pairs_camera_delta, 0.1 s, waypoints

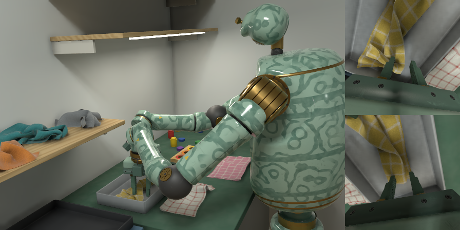R -96 229 1352, 7 97 22, -81 -8 59, 34. L -110 270 1208, 0 97 24, 98 4 -18, 38. Base. Camera 579, -5 -97 -24

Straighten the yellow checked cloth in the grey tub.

R: position x=+2 y=+13 z=+3 rotation rx=+0.5 ry=-0.4 rz=+0.0 | L: position x=+1 y=+12 z=+7 rotation rx=+0.5 ry=+0.1 rz=-0.1 | base forward=+0 left=+1 turn_left=+0.0
